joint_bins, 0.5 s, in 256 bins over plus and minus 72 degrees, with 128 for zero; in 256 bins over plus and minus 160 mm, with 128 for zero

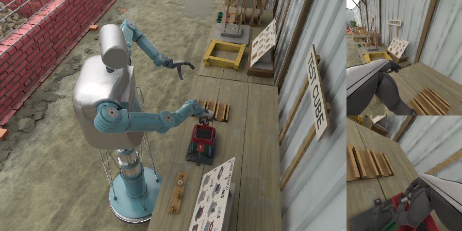R joints 58 -16 -88 39 24 -51 63, 525 116 125, 3 -2 -100, 97 23 2, 14, tips 17 26 107, 18 65 108, 6 44 68. L joints 67 94 -107 121 -18 -36 173, 418 435 275, 63 -44 -64, -58 -82 0, 96, tips 15 26 115, 21 -119 116, 4 -120 117. Torso joints 489. Base. Camera 329 -1013 1421, -1 68 -73, 100 -1 -2

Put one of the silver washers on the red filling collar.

128 128 128 128 128 128 128 42 128 126 129 128 132 129 128 128 128 128 128 128 128 128 128 128 255 128 128 128 128 128 128 128 128 128 128 128 128 128
